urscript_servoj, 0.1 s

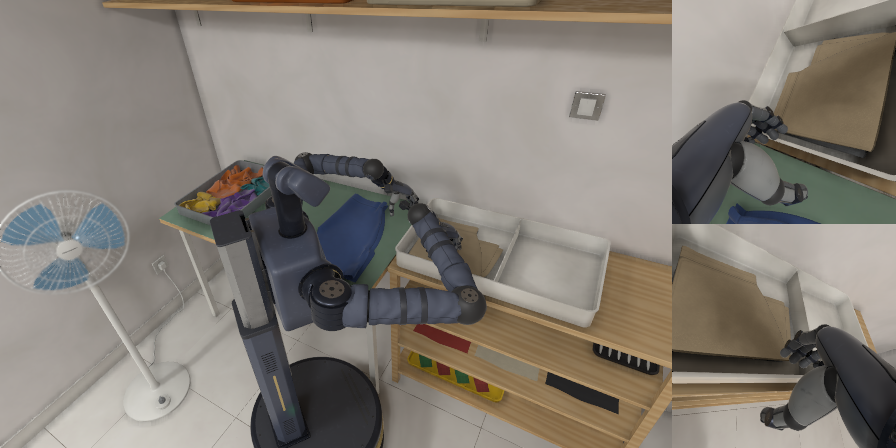R joints 85 27 -77 113 55 -91 72, 520 -26 932, 0 1 -100, 99 15 0, 68, tips 15 5 125, 21 88 125, 4 88 126, -13 89 122, -27 91 109. L joints 86 62 -76 121 65 -76 53, 519 225 933, 0 0 -100, -99 13 0, 69, tips 15 -5 125, 21 -89 126, 4 -88 126, -13 -89 121, -28 -91 109. Torso joints 583. Base. Camera -123 -931 1880, 25 76 -60, 92 -37 -9
servoj([1.4892, 0.4751, -1.3389, 1.9648, 0.9516, -1.5911, 1.2632]) # right
rq_move(74) # right
set_thumb([0.015, 0.005, 0.125]) # right
set_index([0.021, 0.088, 0.125]) # right
set_middle([0.004, 0.088, 0.126]) # right
set_ring([-0.013, 0.089, 0.122]) # right
set_little([-0.027, 0.091, 0.109]) # right
servoj([1.4991, 1.0749, -1.3335, 2.1060, 1.1293, -1.3313, 0.9170]) # left
rq_move(73) # left
set_thumb([0.015, -0.005, 0.125]) # left
set_index([0.021, -0.089, 0.126]) # left
set_middle([0.004, -0.088, 0.126]) # left
set_ring([-0.013, -0.089, 0.121]) # left
set_little([-0.028, -0.091, 0.109]) # left
set_torso([0.583])
set_base([0.000, 0.000, 0.0000])

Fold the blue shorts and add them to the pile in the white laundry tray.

servoj([1.4891, 0.4764, -1.3386, 1.9670, 0.9510, -1.5910, 1.2642]) # right
rq_move(75) # right
set_thumb([0.015, 0.006, 0.124]) # right
set_ring([-0.013, 0.090, 0.122]) # right
set_little([-0.027, 0.091, 0.108]) # right
servoj([1.4996, 1.0742, -1.3336, 2.1072, 1.1285, -1.3329, 0.9182]) # left
set_thumb([0.015, -0.006, 0.125]) # left
set_index([0.021, -0.088, 0.126]) # left
set_ring([-0.013, -0.089, 0.122]) # left
set_little([-0.027, -0.090, 0.109]) # left
set_base([0.000, 0.000, 0.1220])
